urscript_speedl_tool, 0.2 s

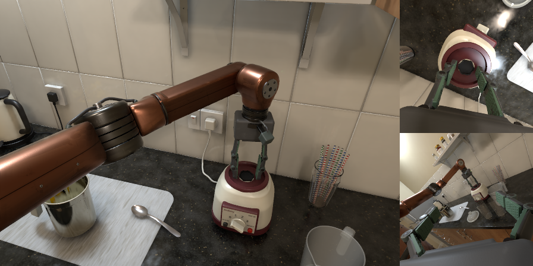R 235 332 -34, -20 7 98, 92 36 16, 138. L 138 500 587, 0 100 0, -100 0 6, 53. Camera 672, 0 53 84, 100 -1 0

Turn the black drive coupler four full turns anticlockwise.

speedl(in_tool([0.000, 0.000, 0.000, 0.00, 0.00, 0.00]), a=5) # right
rq_move(0) # right
speedl(in_tool([0.001, -0.003, -0.004, 0.00, 0.01, 2.07]), a=5) # left
rq_move(157) # left
